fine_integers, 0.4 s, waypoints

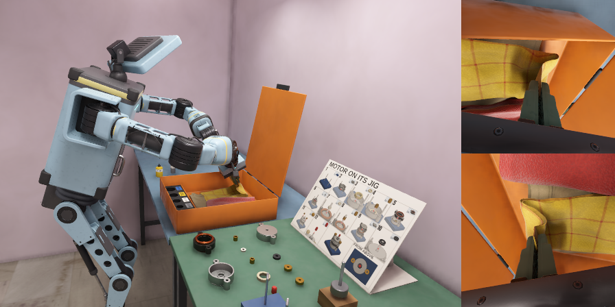R 581 -61 111, 32 40 -86, -89 -19 -41, 3. L 559 40 114, 46 -28 -85, 89 18 42, 3. Base. Camera 292 -1415 642, 18 94 -28, 98 -17 5
58056,-6114,11085,-20848,15648,-170,287,55941,4016,11432,17181,19308,1325,273,0,0,0

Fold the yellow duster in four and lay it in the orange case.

55380,-6591,9677,-21001,15834,793,223,53275,3472,10141,17432,19971,1163,0,-1,-2,0
